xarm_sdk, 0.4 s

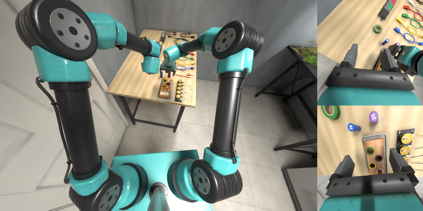R 718 -128 919, 31 2 -95, -22 -97 -9, 92. L 669 12 1016, 79 9 -60, 12 -99 1, 60. Camera 40 -6 1488, 54 -4 -84, -8 -100 0
right.set_servo_cartesian([718.3, -128.3, 918.7, -174.5, -17.5, -14.4])
right.set_gripper_position(830)
left.set_servo_cartesian([668.6, 11.8, 1016.3, 178.7, -52.8, 8.1])
left.set_gripper_position(547)

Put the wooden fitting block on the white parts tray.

right.set_servo_cartesian([718.0, -128.3, 926.6, -173.7, -18.9, -14.7])
left.set_servo_cartesian([668.5, 11.7, 1016.5, 178.7, -52.8, 8.1])
